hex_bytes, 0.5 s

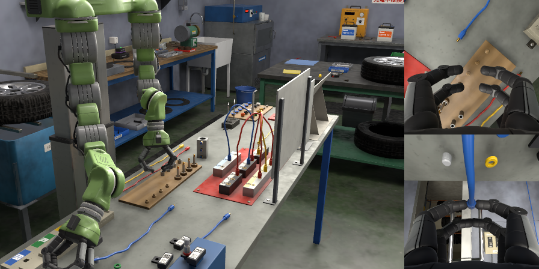R -325 630 793, -33 60 -73, 91 1 -41, 9, tips 19 -13 130, 18 13 130, -18 6 129, -18 -5 128. L -152 626 1359, 6 96 -28, -98 0 -19, 27, tips 18 22 131, 18 -22 130, -18 -21 130, -18 22 131. Base. Camera 720, 0 34 94, 100 -1 0

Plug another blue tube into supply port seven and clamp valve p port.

69997228E72F780770FFF80385A7B380079278680079378780086D7878537B082D7FC8A9806C87800800800800800800800800800800800800800800800
